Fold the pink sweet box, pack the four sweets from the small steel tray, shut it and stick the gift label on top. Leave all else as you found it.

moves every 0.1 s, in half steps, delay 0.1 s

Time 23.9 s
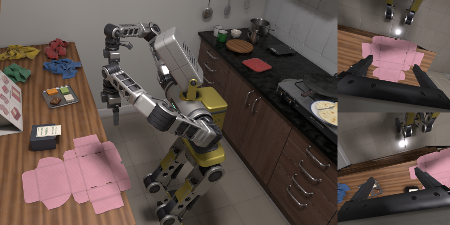C537 R444711599500600500537500407110e488676652 L456716514500600500537500407110e507673464

hold
hold
hold
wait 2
R500502504500502500500
R498504508498504500500
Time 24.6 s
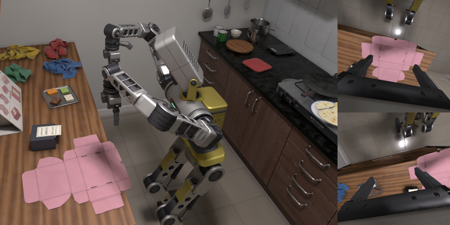C537 R444711599500600500537500407110e488676653 L456716514500600500537500407110e507673465

R496506514496506500500
R494508518494508502500e510512514
R492512524494512502500e516514516
R492516526492514502500e514522520
R489522528490514500500e512532524
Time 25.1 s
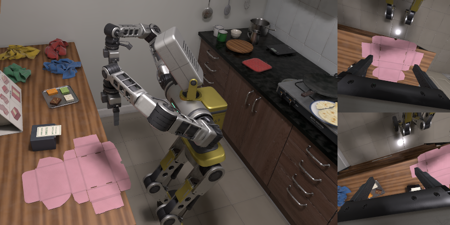C537 R442713604499600495529496404110e491681657 L456716514500600500537500407110e507673465

R487526530488516500500e512534524
R487532530488516500500e511542526
R487536528486516500500e510546524
R488544522486516498500e508552524
R486548514484514496500e500556520
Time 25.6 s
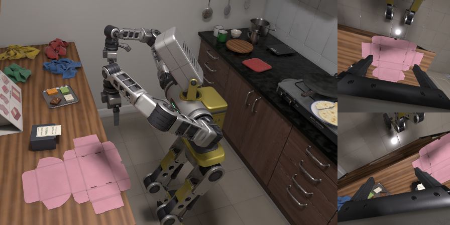C537 R439722611498599483515484402110e493693664 L456716514500600500537500407110e507673465

R484554506484512496500e496562518
R484556496484510496500e490562512
R484558482484506496500e482562506
R483560468486504496500e476562502
R483558456488500496500e468558495
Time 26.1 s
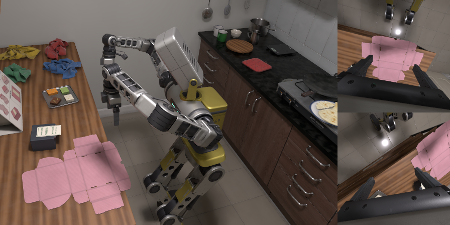C537 R435736610500595469506469405110e490709666 L456716514500600500537500407110e507673465

R485552446488496496500e462554487
R489546438490494496500e458548481 Le500500500
R491538434494494496500e454538477
R493530428496492498500e451524473
R495528426500490498500e451518469
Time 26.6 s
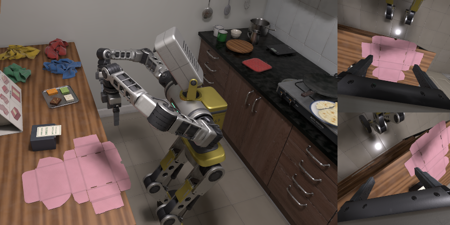C537 R432749594506592461508461408110e478721661 L456716514500600500537500407110e507673465

R497522426502488502500e449508465
R499518428504486504500e453500465
R501514432508486504500e453490463
R501512436510486506500e453480459
R501508444512488508500e459478461
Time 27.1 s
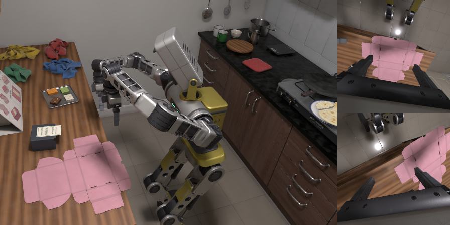C537 R432754575508594466520465408110e465720650 L456716514500600500537500407110e507673465

R501506452514490510500e465474461 Le500498500
R501504458514490512500e469468461
R499504466514490512500e475462466
R497502474514492512500e479462468
R494500480514494512500e483464470
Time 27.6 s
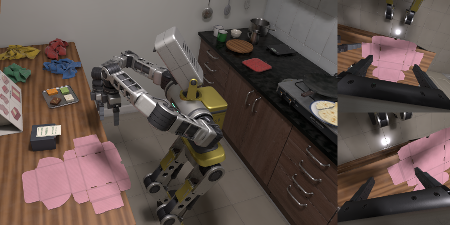C537 R432756563501598479532480407110e457711640 L456716514500600500537500407110e507673465

R494498486514494512500e487462472
R494498492514496512500e490464476
R494498494512498510500e494468482
R494498496510498508500
R494498498508498508500e498478488
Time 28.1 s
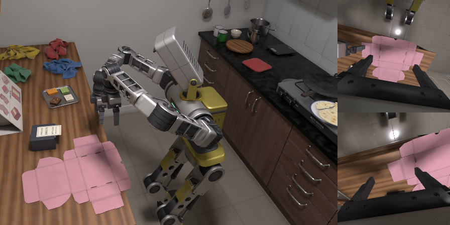C537 R430755560491599491536495407110e454703634 L456716514500600500537500407110e507673465

R494498500506500506500
R496498500504500504500
hold
hold
hold
